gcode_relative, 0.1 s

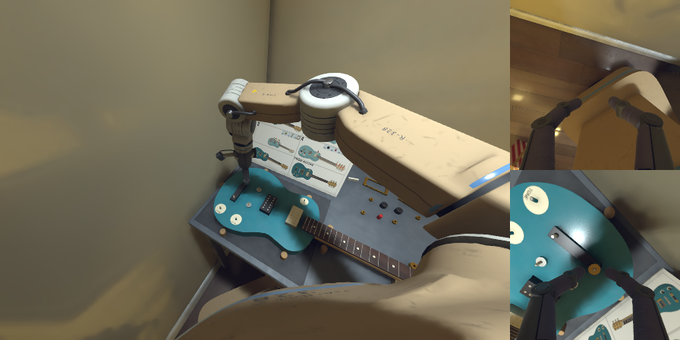R 486 -131 845, 1 0 -100, 98 -19 1, 29, tips 0 -23 146, 0 22 146. L 50 331 430, 0 0 -100, 84 -54 0, 40, tips 0 28 146, 0 -28 147. Base. Head -20 49. Camera 96 -26 1343, 62 -23 -75, -34 -94 0

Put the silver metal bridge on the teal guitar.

T1 G91 G1 X-6.0 Y-8.0 Z6.6 A0.0 B0.0 C0.5 S14.5
T1 M100 (thumb) 0.0 7.0 -2.0
T1 M100 (index) 0.0 -9.0 -3.0
T2 G91 G1 X0.0 Y0.0 Z0.0 A0.0 B0.0 C0.0 S40.0
